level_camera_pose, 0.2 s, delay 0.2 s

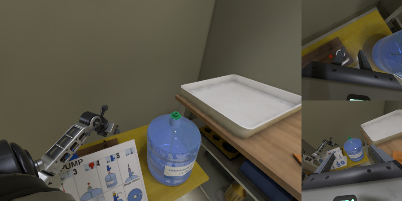R 338 113 20, -35 33 87, 93 11 34, 110. L -203 497 477, 20 83 53, 94 -1 -34, 40. Base. Head 34 32. Camera 1266, 0 53 85, 100 0 0
R584528255465533587593511534110 L449624369520583553594499466040 B500500500 E500500

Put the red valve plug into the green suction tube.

L433635371504590544600500492040 E499500
